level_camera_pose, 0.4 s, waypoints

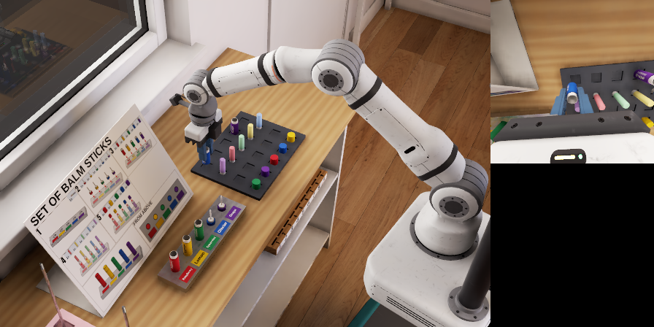R -106 1276 1275, 2 100 -1, 49 0 87, 21. Camera 2148, 0 72 70, 100 0 0
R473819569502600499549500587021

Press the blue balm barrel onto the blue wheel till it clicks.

R476802536502600499549500587000
